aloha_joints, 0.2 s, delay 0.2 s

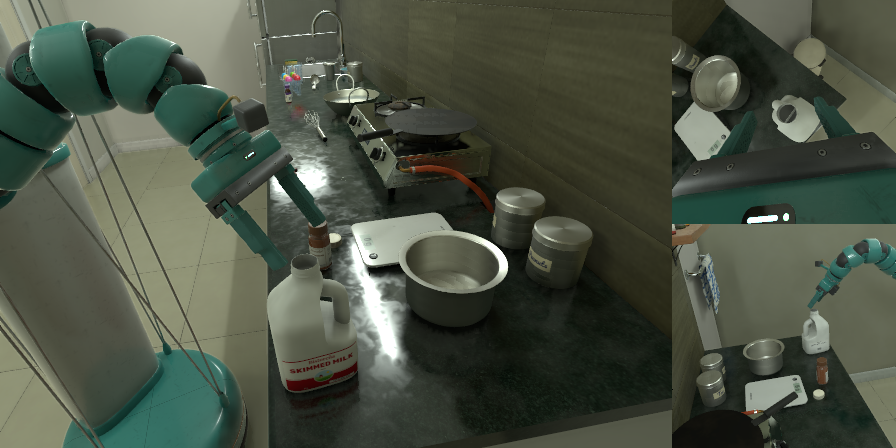R joints -23 9 30 30 48 -34 45, 701 -85 230, 59 2 -81, -4 -100 -6, 81. Torso joints 812. Camera 928 -419 485, -39 76 -52, 91 42 -7
[-0.393, 0.151, 0.517, 0.517, 0.835, -0.588, 0.784, 0.73, 0.812]

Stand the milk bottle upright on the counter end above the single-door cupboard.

[-0.142, 0.094, 0.490, 0.555, 0.949, -0.474, 0.533, 0.88, 0.812]
